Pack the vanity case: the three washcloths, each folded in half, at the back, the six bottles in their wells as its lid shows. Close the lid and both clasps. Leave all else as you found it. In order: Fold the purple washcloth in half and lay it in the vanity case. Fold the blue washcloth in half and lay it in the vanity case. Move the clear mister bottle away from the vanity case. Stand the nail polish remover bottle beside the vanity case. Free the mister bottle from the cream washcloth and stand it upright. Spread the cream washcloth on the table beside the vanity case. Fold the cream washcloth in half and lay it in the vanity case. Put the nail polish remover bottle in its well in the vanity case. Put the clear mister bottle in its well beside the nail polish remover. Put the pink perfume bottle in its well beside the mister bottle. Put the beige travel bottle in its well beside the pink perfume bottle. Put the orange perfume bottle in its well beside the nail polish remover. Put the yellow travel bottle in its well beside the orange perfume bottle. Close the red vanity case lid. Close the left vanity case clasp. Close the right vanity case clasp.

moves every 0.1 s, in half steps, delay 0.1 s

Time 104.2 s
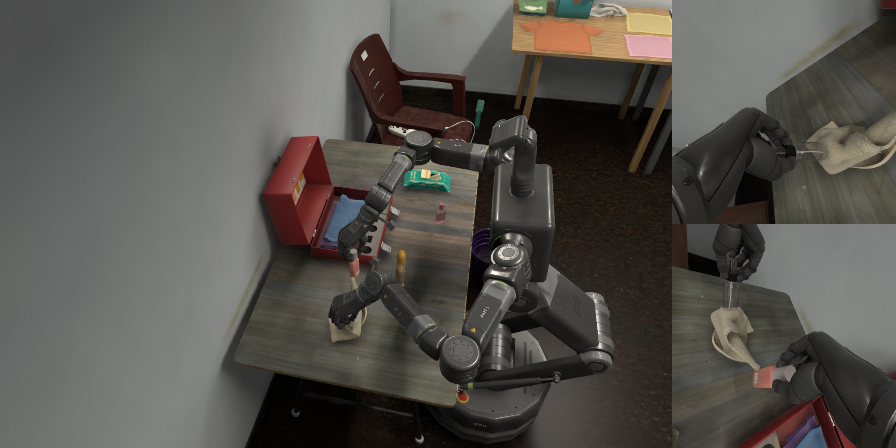C545 R503841559500600501415500447017t515531625i522562625m504564624r488558622l472560609e561794642 L495847500500600500600500494018t516471625i521440625m504438625r487445621l472443609e565799433

R505496515e503492509 L504496518 B500507500
R505496513 L505496513 B499506499
R503496509 L505498509 B499505500
R505498507t503521493i498488496 L505498507 B500504500
R504498505
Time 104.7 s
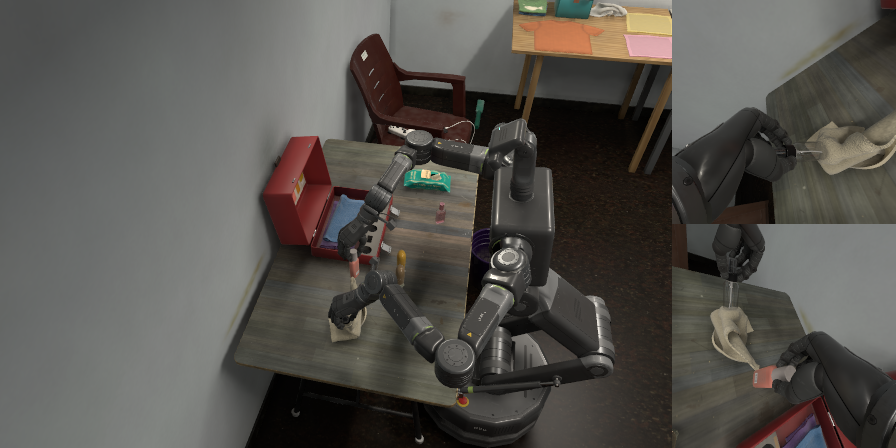C545 R502841558500600500415500447017t515531625i522562625m504564624r488558622l472560609e562793641 L495847500500600500600500494017t516471624i521440625m504438625r487445621l472443609e563800432

L501498504
R502498506 L502496506
R504496505 L504496505 B500501500
R504496505 L504496505 B500503500
R503498508t500521493i500489496m500492496 L504498505 B499504500
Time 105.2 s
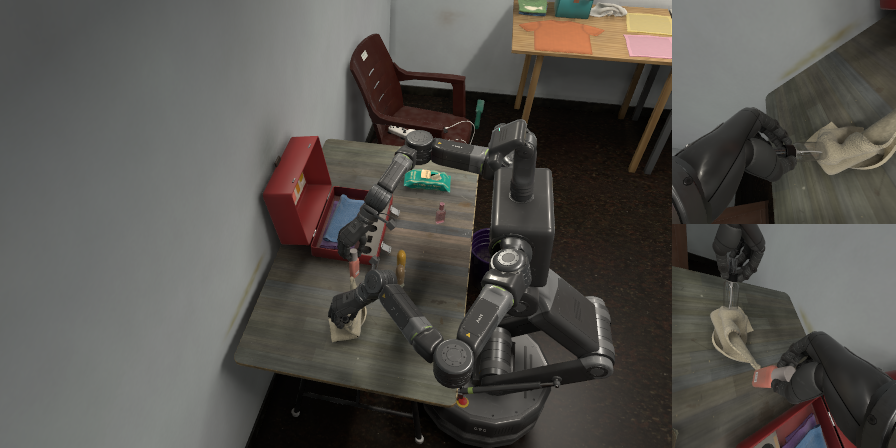C545 R502841559500600500415500447017t517530625i520562625m504563624r488558622l472560609e562793641 L495847501500600500600500494017t516471624i521440625m504438625r487445621l472443609e562800432

R503498509 L503498508 B499504500
R506498511 L504498511 B500505501
R505496513 L503496516t499483495i499509498m501509497 B500506501
R503498516 L503498516 B500507500
R504498518 L505496515 B499508500
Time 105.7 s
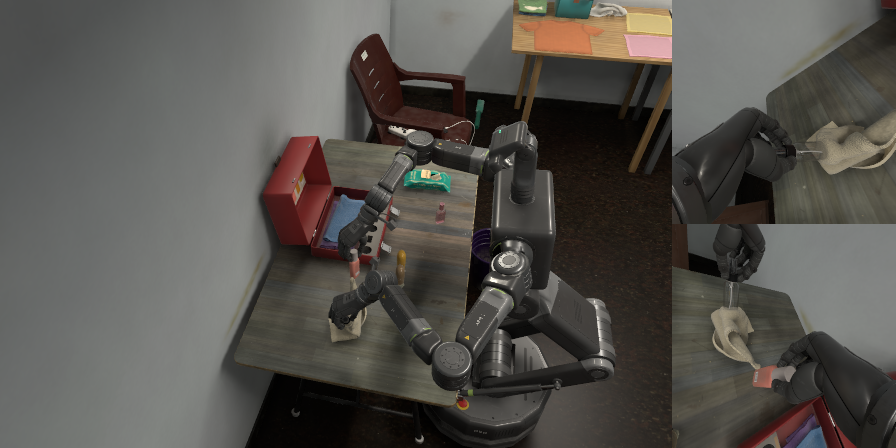C545 R502841559500600500415500447017t516530625i520562625m504563624r488558622l472560609e562793640 L495847500500600500600500494018t516471624i521440626m504437625r487445621l472443609e561801430

R504498518 L506496517 B499508500
R506496517t499521493 L506496517 B499508500
R507496519 L505498520 B500509500
R505498521 L505498521 B500510500
R505498521 L505498521 B499510500
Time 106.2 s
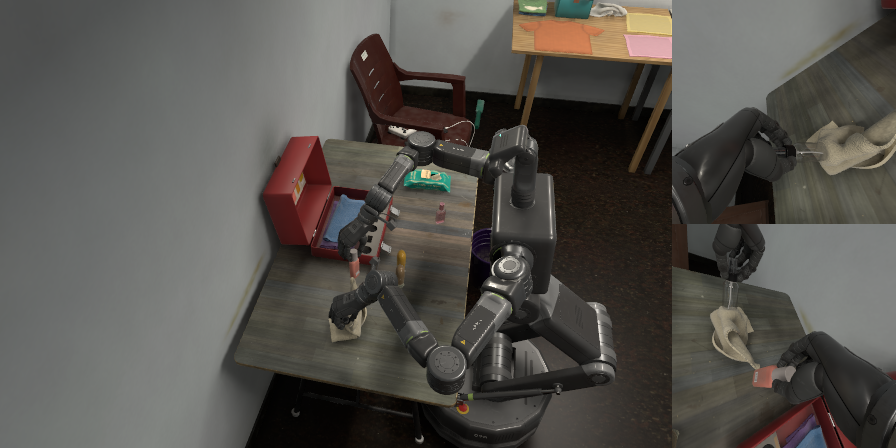C545 R502841559500600500415500447017t515531625i521562625m504563624r488558622l472560609e564794639 L495847500500600500600500494018t516471624i521440626m504437626r487445621l472443609e556802428

R505498521 L505498521 B499510500
R508496523 L508496523e486496513 B499511500
R506496523 L505496521 B499511500
R506498523 L505496521 B500511500
R505498521 L506498523 B500510500
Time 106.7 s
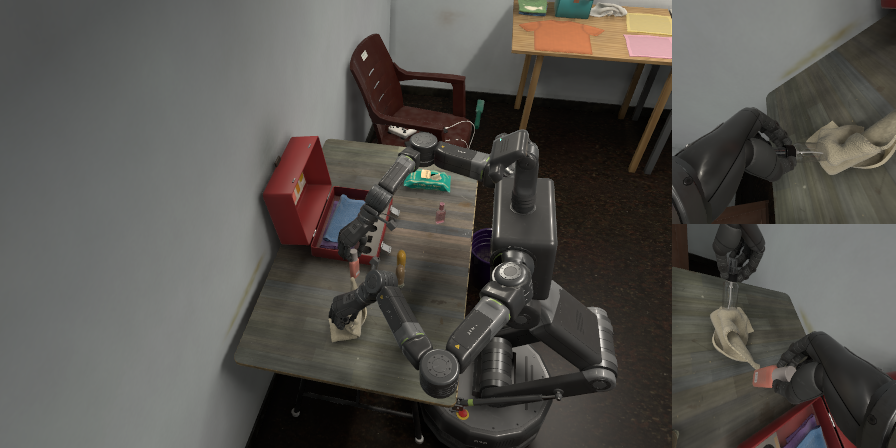C545 R502841559500600500415500447017t515531625i521562625m504563624r488558622l472560609e566794638 L495847500500600500600500494018t516471624i521440626m504437626r487445621l472443609e552802425

R503498522 L506498523 B499510500
R506496523 L506496523 B499510500
R507496521 L507496519 B499510500
R505496521 L505498520 B499510500
R505498520 L505498520 B500510500
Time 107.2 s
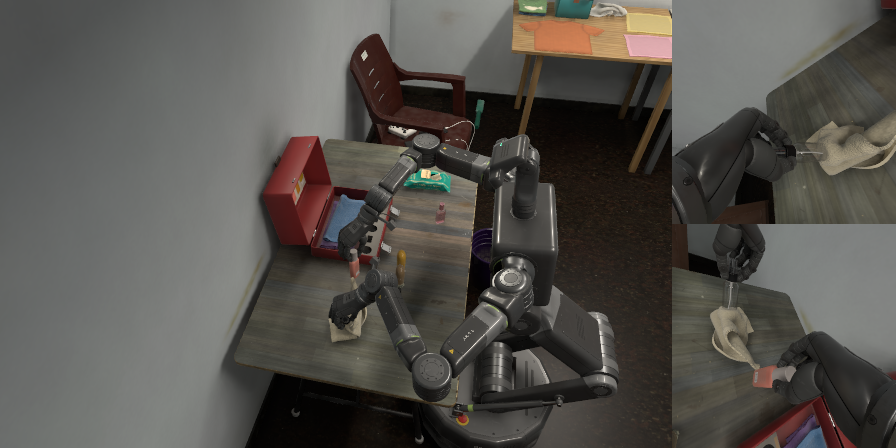C545 R502841559500600500415500447017t515531625i521562625m504563624r488558622l472560609e567794637 L495847500500600500600500494018t516471624i521440626m504437626r487445621l472443609e548803424

R507498519e508494512 L505498520 B500509500
R504498518 L504498518 B500508501
R506498517 L505496515 B499508500
R505496515 L505494515 B499507500
R505498513 L505496513 B500506500
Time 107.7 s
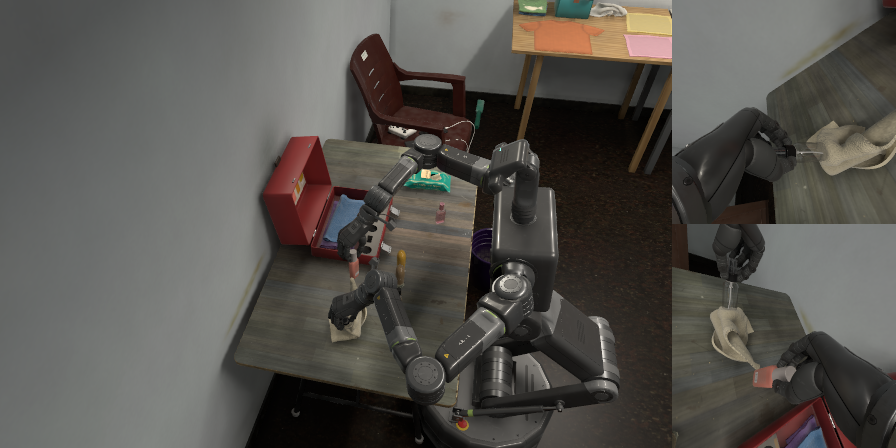C545 R502841558500600500415500447017t515531625i521562625m504563624r488558622l472560609e569794635 L495847500500600500600500494018t516471624i521440626m504437626r487445621l472443609e544804422

R504498511 L504498511 B500505500
R502498512 L502500512 B500505500
R503496509 L503498509 B500504500
R505496507 L505496507 B500503500
hold
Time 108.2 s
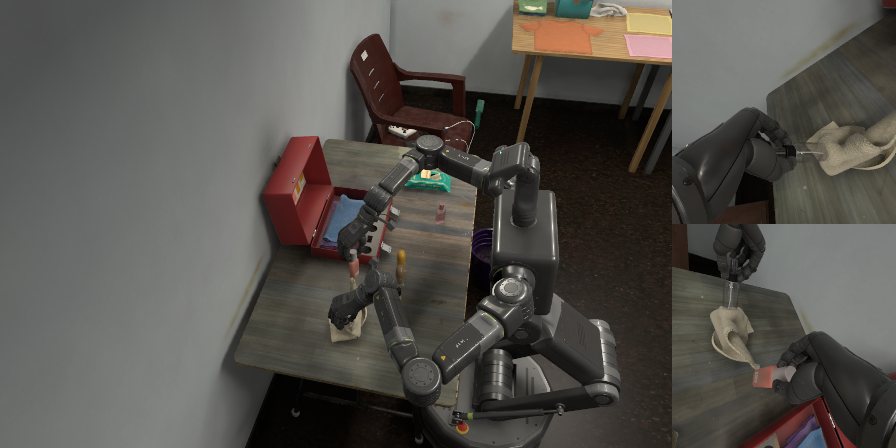C545 R502841558500600500415500447017t515531625i521562625m504563624r488558622l472560609e570794635 L495847500500600500600500494018t516471624i521440626m504437626r487445621l472443609e542804422

L503498503
hold
hold
hold
hold
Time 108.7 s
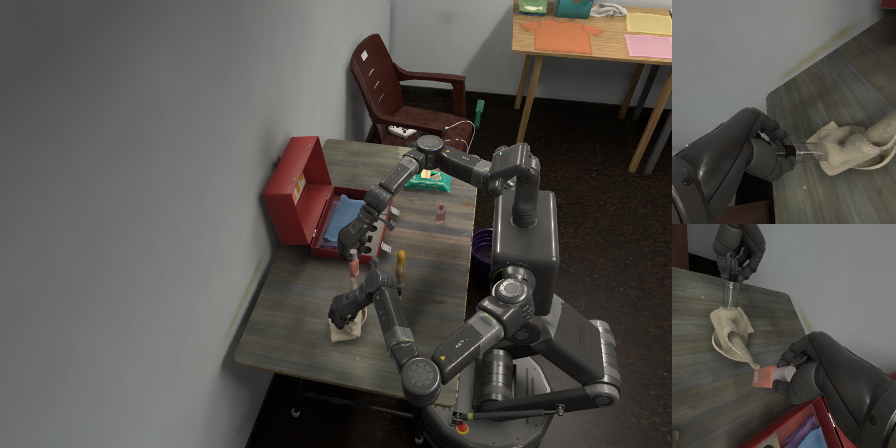C545 R502841558500600500415500447017t515531625i521562625m504563624r488558622l472560609e570794635 L495847500500600500600500494018t516471624i521440626m504437626r487445621l472443609e542805422

hold
hold
hold
hold
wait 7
Rt499521493m501491497
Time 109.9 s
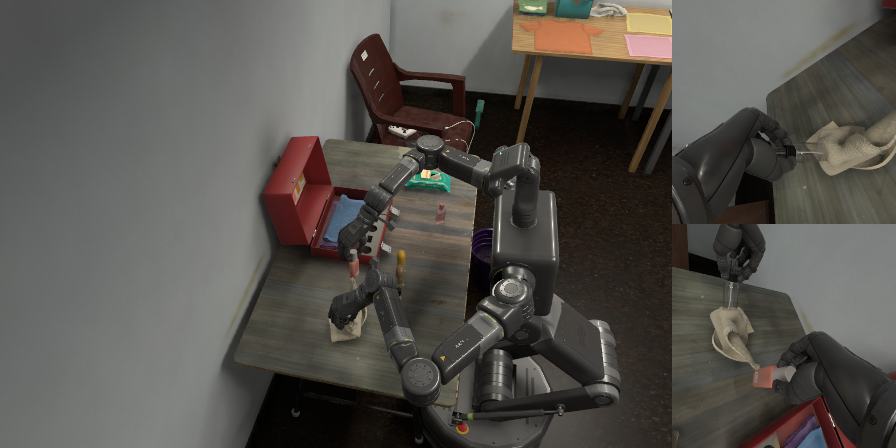C545 R502841558500600500415500447017t515531625i521562625m504563624r488558622l472560609e570794635 L495847500500600500600500494018t516471624i521440626m504437626r487445621l472443609e542805422

hold
hold
hold
hold
R503496501498500501500t503521493 L502496499502500499500
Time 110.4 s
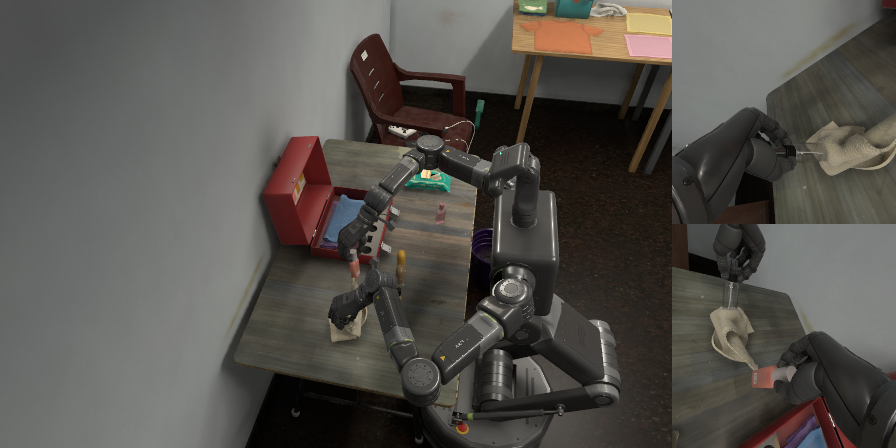C545 R502841558500600500415500447017t513531624i521562625m504564625r488558622l472560609e570794635 L495847500500600500600500494018t516471624i521440626m504437626r487445621l472443609e542805422

R501494504496502499500 L502494499504500499500
R503492508493504498500 L501494497506500500500
R502490512489504499500 L499492496511502501500
R503486516485506499500 L498488494515502499500
R502484518482508498500 L498486494518502498500
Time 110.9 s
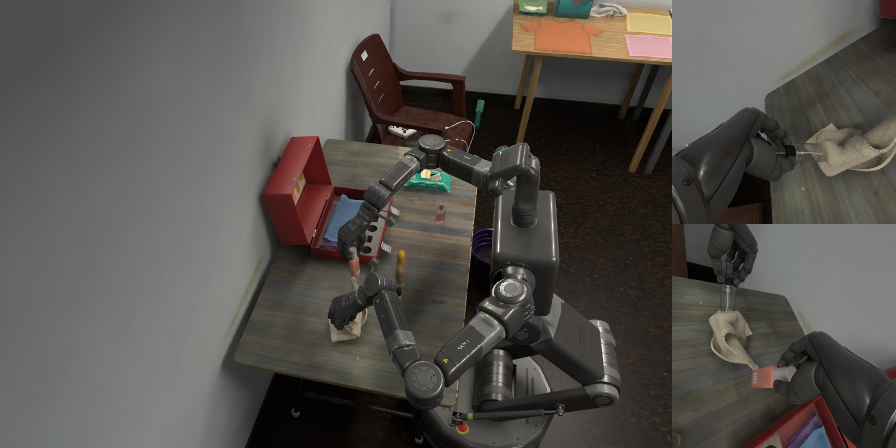C545 R502839560501600492413497450017t513531624i521562625m504564625r488558622l472560609e573795637 L494845499501600508600499493018t516471624i521440626m504437626r487445621l472443609e545804419

R502484518480508496500 L500486494520502497500
R502484518480508496500 L497486492520502497500
R502484518480510496500 L497486492520502497500t498483495i500508497m500509495
R502486518480510496500 L497486492522502497500
R502486518478508497500 L497488492522502497500
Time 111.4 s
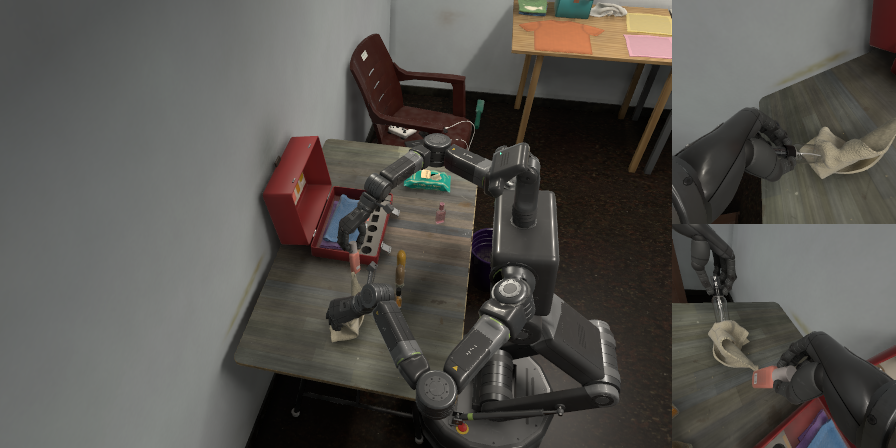C545 R502836564503596474409491459017t513531624i521562625m504564625r488558622l472560609e579798643 L493842498504596527600498491018t514471624i521441626m504438625r487445621l472443609e551804412

R504486518480508496500 L498488494522502497500
R505486520480510496500 L498488494520502497500
R504486518478510497500 L499488496520502497500t501482495i500507498
R505488515478508497500t504521493m501490495 L499488496522502497500
R503488516480508496500 L499490496522502497500
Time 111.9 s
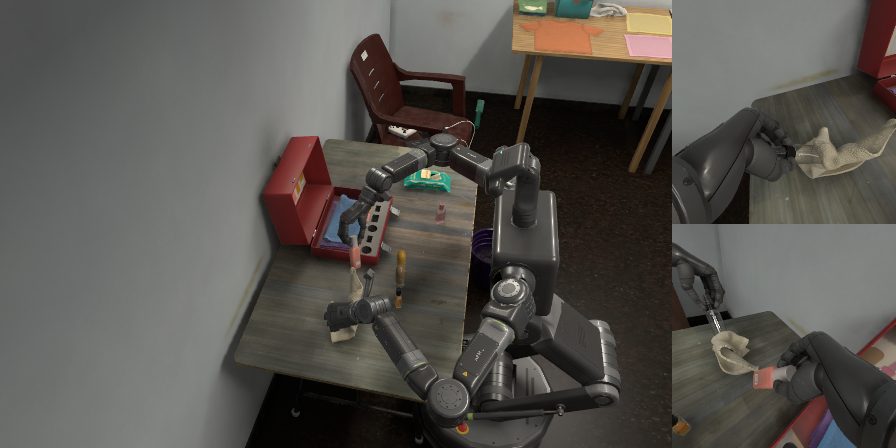C545 R503832568502589455406487469017t514531625i521562625m504564625r488558622l472560609e585802647 L493840497508589545599497489017t514471624i521441626m504438624r487445621l472443609e557803407

R505490515480508496500 L499488496520502497500
R505488515480508496500 L499488496520502497500
R507490514480508496500 L499490496520502497500
R505490513478510497500 L497490499522502497500
R506492513478510497500e523508511 L498490501522502497500
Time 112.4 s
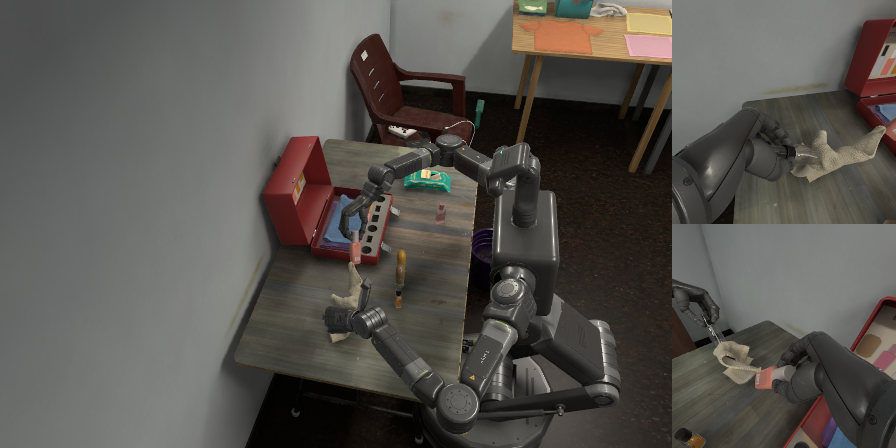C545 R504830571501579439403485479017t516530625i521562625m505563624r488558622l472560609e591805650 L492837497511578561599496487017t514471624i522441626m504438624r487445621l472443609e562803404

R506492513480508496500e520506510 L500490500520502497500
R506492513480508496500t500521493m500492497 L500490500520502497500
R508492510478510497500 L500492500522502497500
R507490508478510499500 L498490501522502497500t502482495m500508498
R507492508480508496500 L499490503520502497500
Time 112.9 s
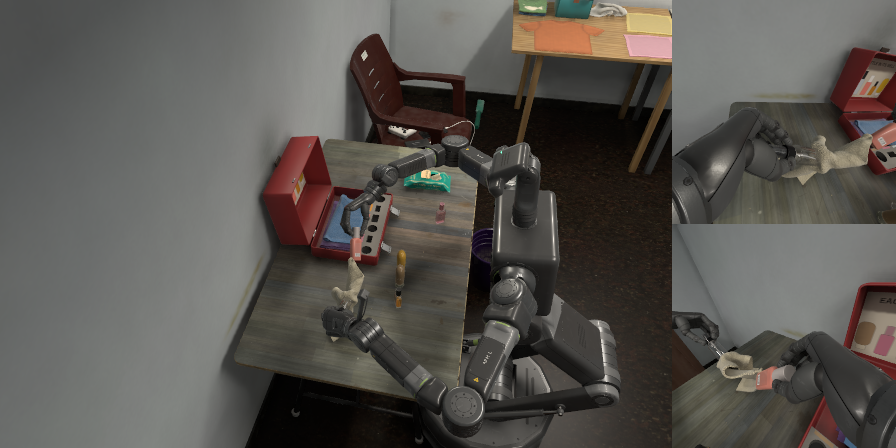C545 R505827573497566425402484490017t515531625i521562625m504563624r488558622l472560609e597808653 L491834498515564575599496484017t515471624i522441626m504438624r487445621l472443609e564804402

R508494510480508496500 L499490504520502497500
R507494508480508496500 L499490503522502497500
R508494506478508497500 L501490502522502497500
R508492506478510497500 L499490504522502497500
R508494506480510496500 L499490504522502497500
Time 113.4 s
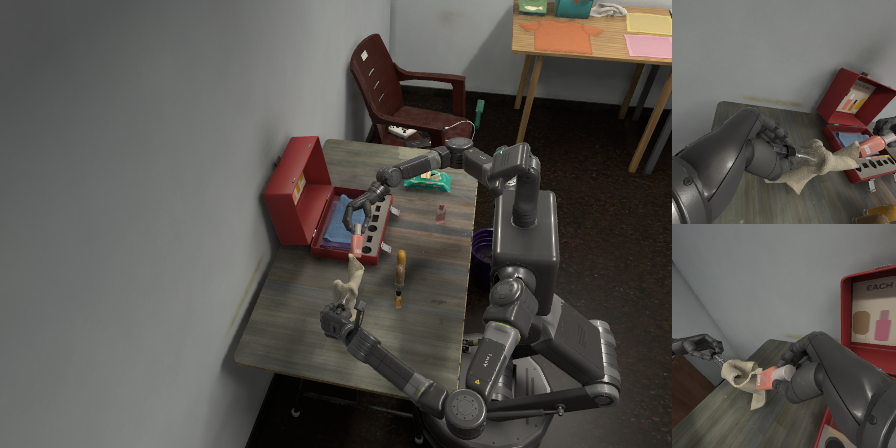C545 R506826575493550414401487501017t515531625i521562625m504563624r488558622l472560609e602811654 L490832499518548586598497482017t516471624i522440626m503438625r487445621l472443609e566807402

R508492506480508496500 L500490506520502497500
R510494503478508497500 L500490506521502499500
R510494503478508497500 L500490506523502498500e501518504
R509494501480508496500 L500490506522502497500e500522506
R509494501480508498500 L498488507520502497500
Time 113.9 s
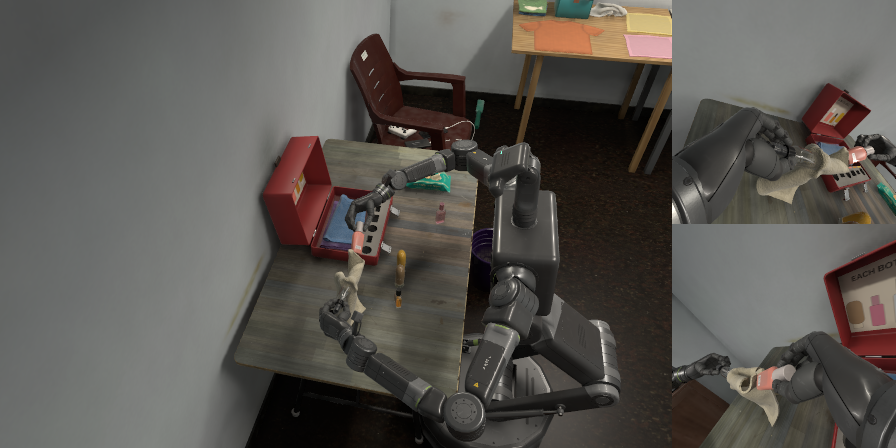C545 R508824575487533407401491511017t515531625i521562625m504563624r488558622l472560609e607815655 L490829500520530593598498479017t516470624i522440626m503437625r487445621l472443609e566812403

R511494501478510497500 L501488508522502497500
R509494501478510497500 L501488508522502497500
R510492499480508496500 L501488510520502497500e504546518
R509494497482508496500 L501490508520502497500i499508497m501509496e505552520
R508494497485506499500 L500492506518502496500e505546520
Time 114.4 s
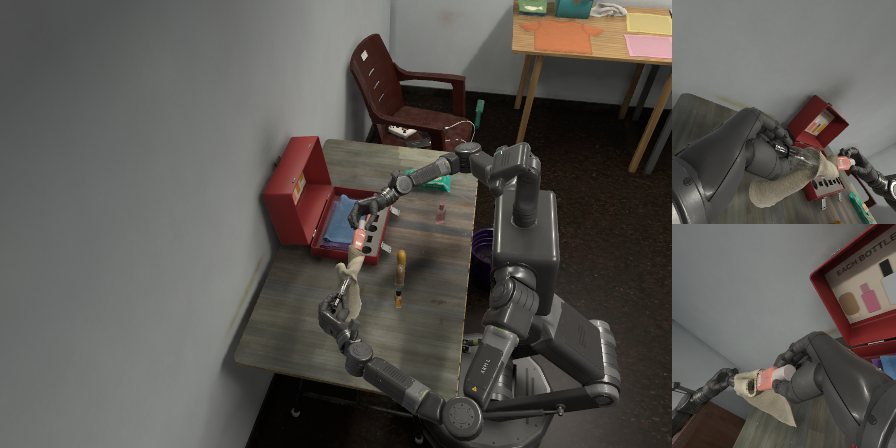C545 R509822575480516403402497520017t515531625i521562625m504563624r488558622l472560609e611817655 L489826503523511597597500477016t516470624i522441626m503437625r487445621l472443609e567823407

R506496498487504498500 L500492506514500497500e503536516
R506494500489504499500 L502492506508500499500e502524512
L503496503506500500500e501518510
Le502510506
hold
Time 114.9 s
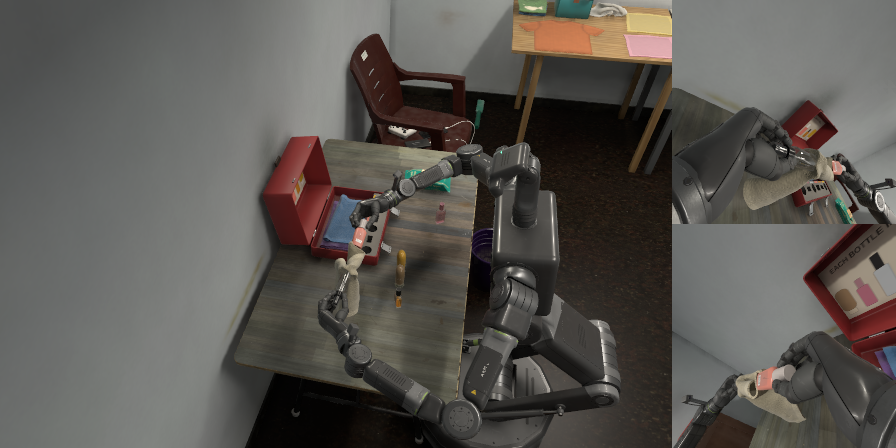C545 R510821575477509403403500523017t515531625i521562625m504563624r488558622l472560609e612819655 L489824504523503597597500477016t516470625i522441625m503438625r487445621l472443609e568829410

hold
hold
R502498499
R503498497
hold
